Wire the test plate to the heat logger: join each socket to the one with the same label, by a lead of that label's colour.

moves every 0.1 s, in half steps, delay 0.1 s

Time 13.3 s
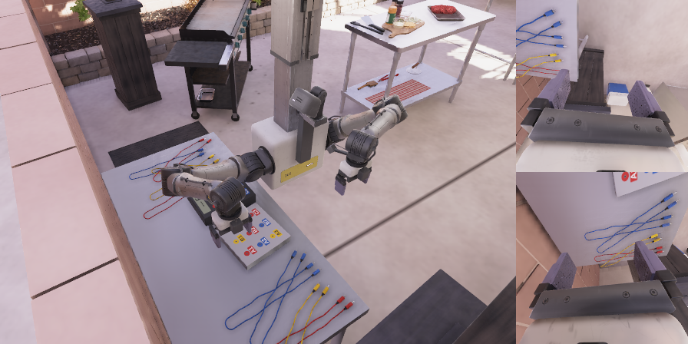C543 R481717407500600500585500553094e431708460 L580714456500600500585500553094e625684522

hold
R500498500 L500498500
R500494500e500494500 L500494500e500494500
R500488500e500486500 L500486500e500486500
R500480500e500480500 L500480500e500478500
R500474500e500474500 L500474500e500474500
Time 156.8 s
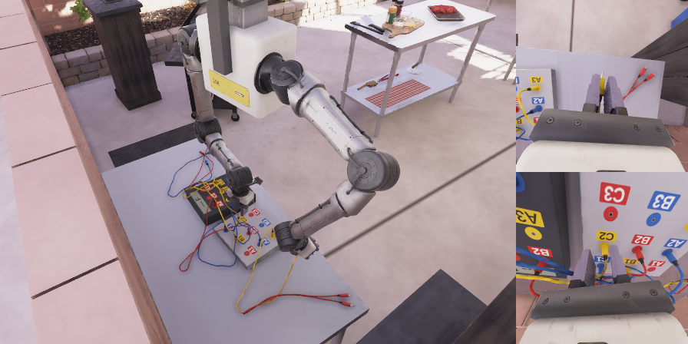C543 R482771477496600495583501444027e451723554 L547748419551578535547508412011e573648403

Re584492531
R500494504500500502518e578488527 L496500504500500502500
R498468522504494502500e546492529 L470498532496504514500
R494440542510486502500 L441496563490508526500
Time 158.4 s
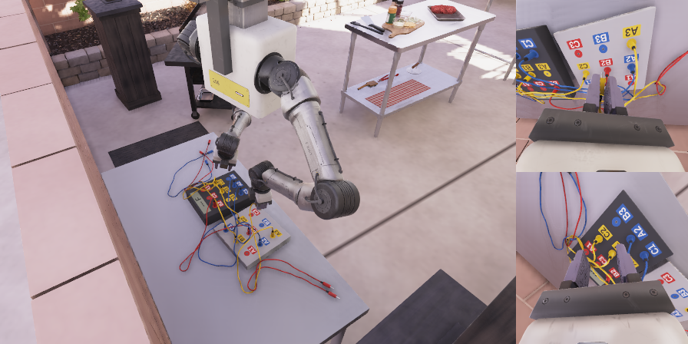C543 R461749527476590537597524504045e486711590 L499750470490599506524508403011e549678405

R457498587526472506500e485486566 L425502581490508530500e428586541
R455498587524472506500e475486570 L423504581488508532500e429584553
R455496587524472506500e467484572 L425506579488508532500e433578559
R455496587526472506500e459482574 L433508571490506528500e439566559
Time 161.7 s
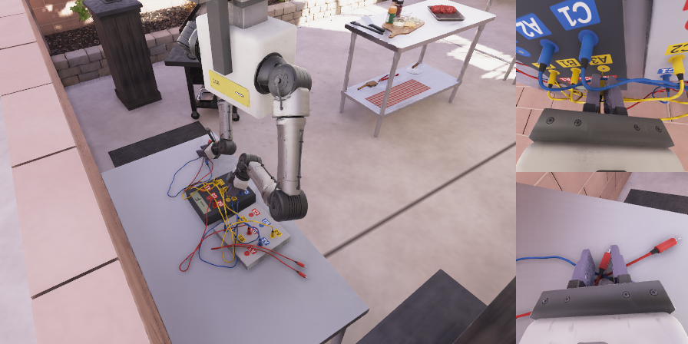C543 R426786591420545540545500589029e459702625 L471769500453588495512501401011e525708430

hold
hold
hold
R500502500500500498472 L498506498498500500500
L498512498
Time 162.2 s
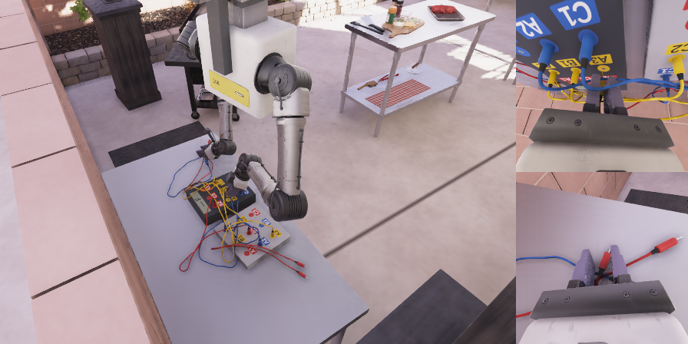C543 R426786591420545540545500589029e459702625 L471769500453588495512500401011e525708430

L500512498
L500508498
L500508500
L500508500
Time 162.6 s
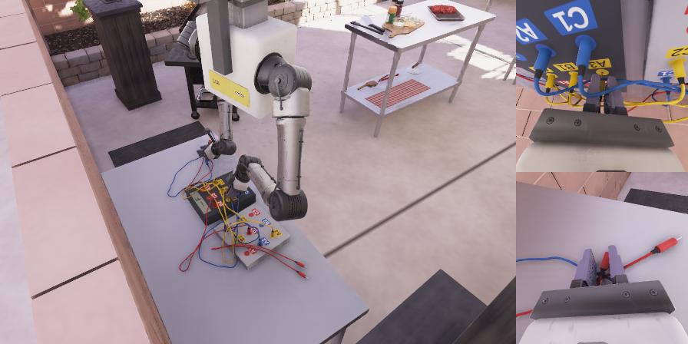C543 R426786591421546540545500589018e459702625 L470771500453588494512500401011e525709431

hold
hold
L500510500
L502514500
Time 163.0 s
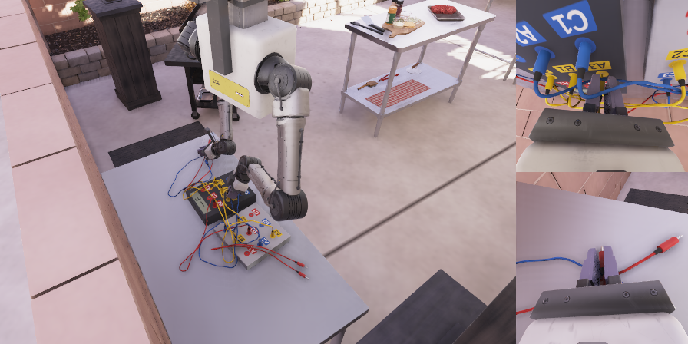C543 R426786591421546540545500589011e459702625 L471772500452588494512500401011e525709431

L504516500
L506518500
L506522500
L506524502
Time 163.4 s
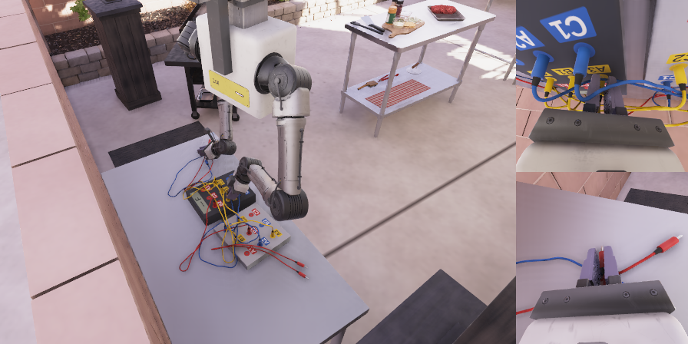C543 R426786591421546540545500589011e459702625 L471773500451587494512500401011e526709432

L506522502
hold
L504510500e492500502
L500502500e488498498
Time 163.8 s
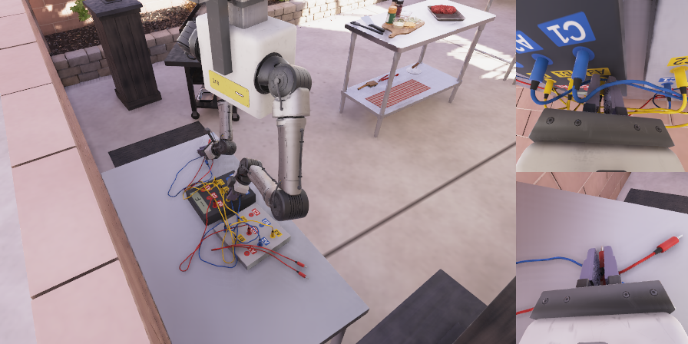C543 R426786591421546540545500589011e459702625 L471774500451587494512500401011e526709432

L500500500
hold
hold
R500484500498502500500 L500500500498500502515
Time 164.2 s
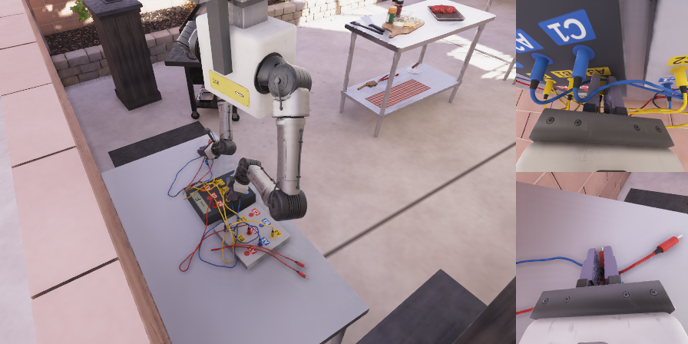C543 R426786591421546540545500589011e459702625 L470774500453588494512500401011e524709431

R500466496496502498500
R502452492492504494500
R502444486488506490500 L500500500500500500500
R504436480482510488500
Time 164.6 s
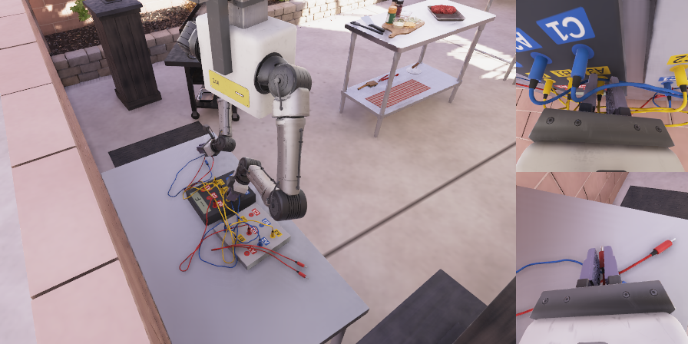C543 R426778589424551540548503588011e460697631 L470774499452588494512500401025e524709431

R506432476478512486500
R508432472476512482500 L504502504
R506434468474514480500 L506500504
R506438466474514482500e496478520 L512484502
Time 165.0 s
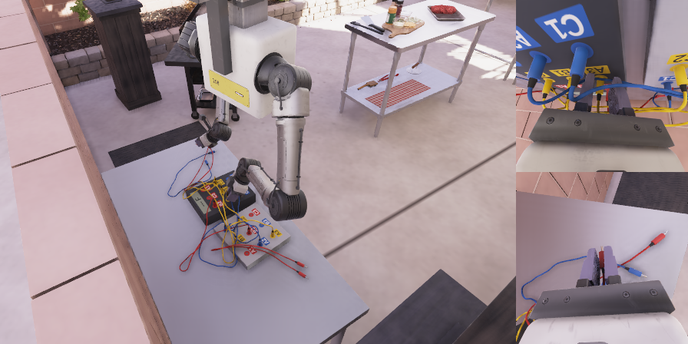C543 R427763584435567536556510582011e460690638 L470774499453588494512500401026e525709431

R508442466474514482500 L524464500498500496519
R510450460474514480500 L534448492498502490500
R513462452474514480500 L538440480498504484500e510476466
R515476440474514482500 L542438464496506478500e505466456
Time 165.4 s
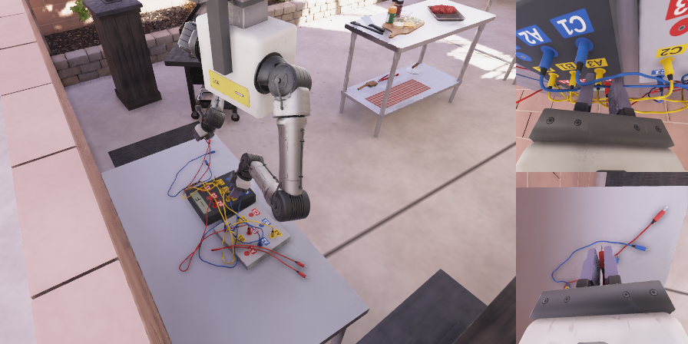C543 R429752577448580529566516574011e460687640 L475767499456590494511499401026e527707429

R515488434474514482500 L547442457496508472500e505462454
R517496430474516480500 L549450451496508466500e509460454
R517502426474516480500 L551460445494508464500e511456454
R517506424472514480500 L553472441494508466500e513452456
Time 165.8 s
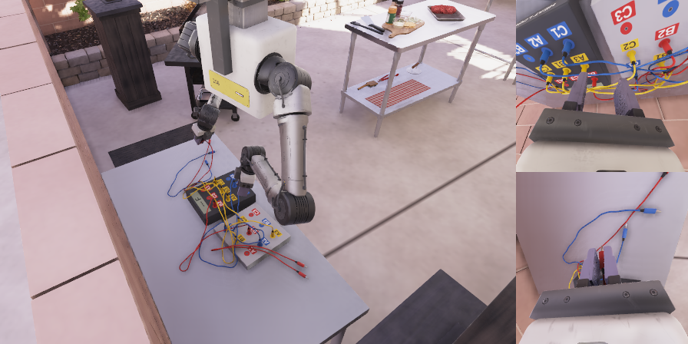C543 R432748563464592517576519562011e464693634 L485754490475597494505495400045e529699419

R519506426472514480500 L553484439494508466500e519452456
R519504426474514480500 L555492437496508466500e522452460
R519502424474514482500 L555496435496508464500e524452464
R519502422472514482500 L555498433494508464500e524452468
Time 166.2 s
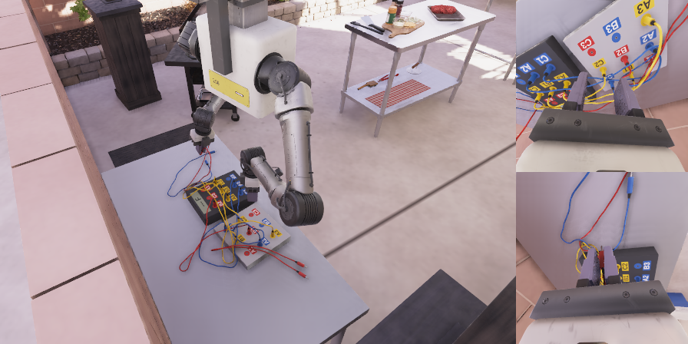C543 R437749544481598499586517548011e469703621 L498749475503600491496491401045e534686407

R517504424472514480500 L555498433494508466500e522452472
R517504426474514480500 L557498433494508466500
R519506424474514480500 L557496433494508466500
R519508424474514480500 L555494435496508466500
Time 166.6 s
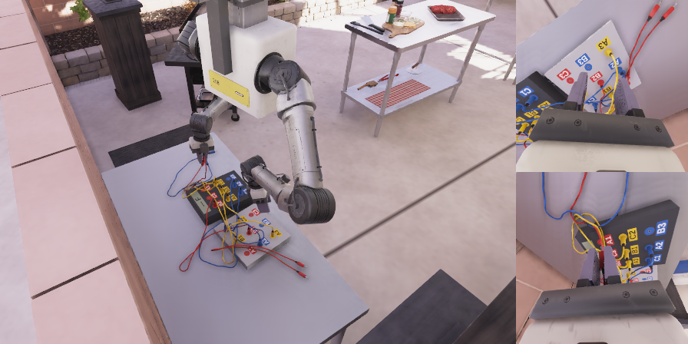C543 R441750527495598480593512535011e472708611 L511749460528595486487489401045e540676402

R517510426474514480500 L555496433496508464500
R517510434476512484500 L553498435494508464500
R515510442478510486500 L551502439494510466500e506478490
R511508454482508488500 L547516445494510466500e494490494
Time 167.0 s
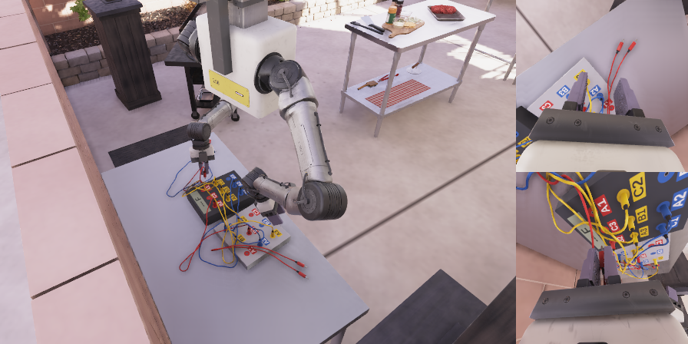C543 R445752511505593463597504524011e475711603 L523748446551583480478491403045e544669399

R506506466488506490500 L543530446494508466500e486506500
R504502484494504496500 L537546456496508466500e474522506
R502500496 L534558462496508466500
L532566466494508466500
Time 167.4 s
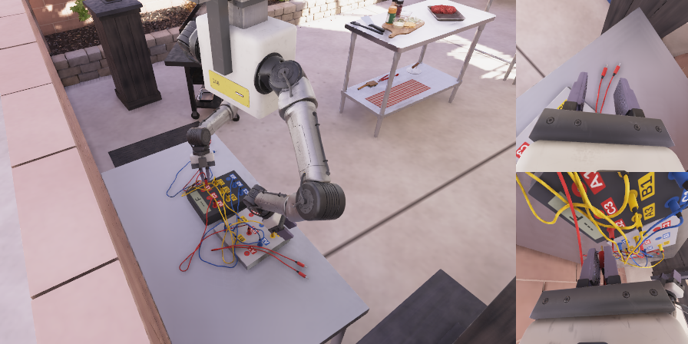C543 R446753505509589455598500520011e476712600 L531754435568569475470494405045e541671399

L528566468494508468500
L522564474496508474500
L516562478498506482500
L510552488498502490500
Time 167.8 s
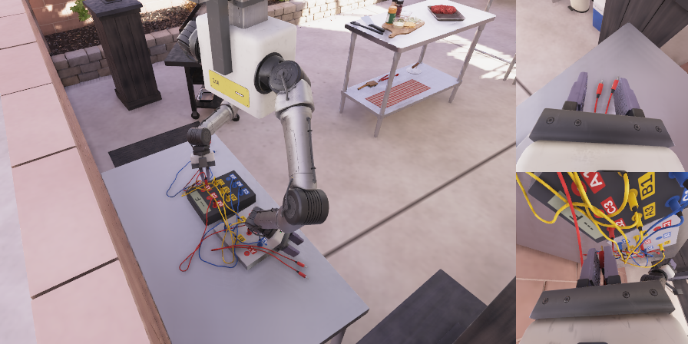C543 R446753505509589455598500520011e476712600 L538771428581548468463499407045e531684406

L504540494498502496500
L500522498500502498500
hold
L500500500
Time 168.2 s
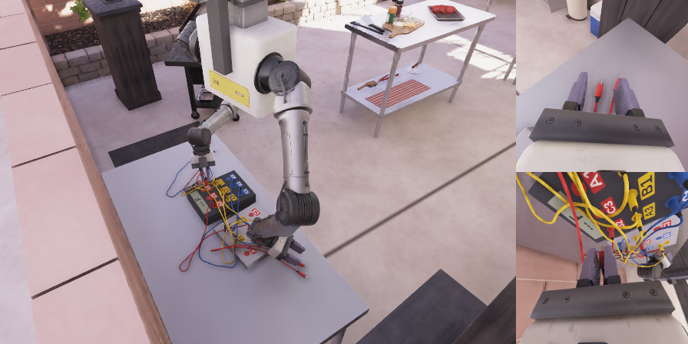C543 R446753505509589455598500520011e476712600 L539778427583545467462501407045e529688409

hold
R498502498 L500500500500500502478
R488504490 L502504498
R478510480 L504510498500498500500
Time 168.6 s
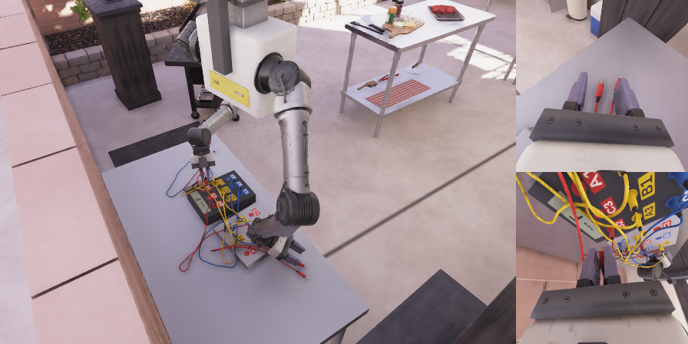C543 R446754505509589455598500520011e475713599 L539778427582546466462500407045e530688409

R476524480e484516474 L504514498
R480538486e488512480 L504516498
R490552492 L508516496e510510510
R498558500 L506516498500498502500e516512510
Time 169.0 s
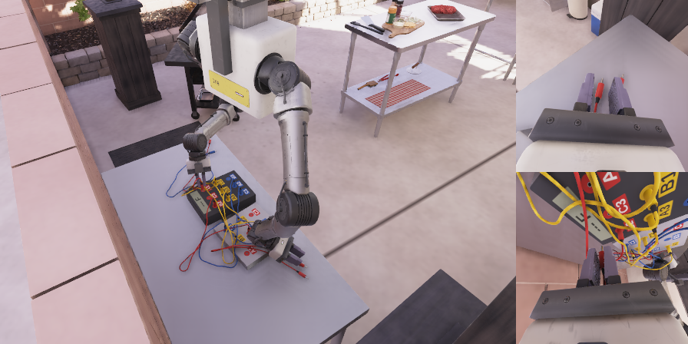C543 R442759501509589455598500520011e472715596 L540781426583545467463500407023e529690410

R504552504 L504516500
R508538506 L502518500
R514520512 L500516500
R518506518 L500512500
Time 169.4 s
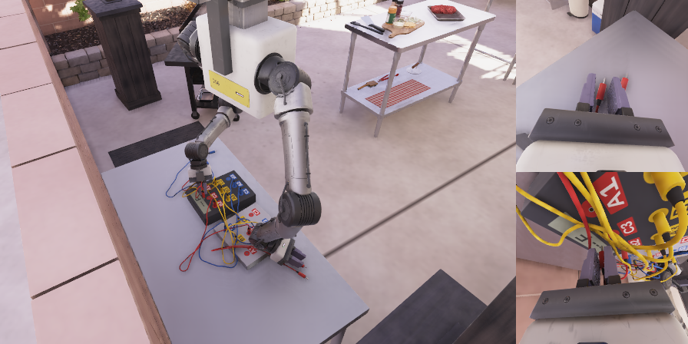C543 R442770501509589455598500520011e471716596 L541784426583546468464500407023e531692412

R520500518 L500508502
R516498514
R508498510
hold
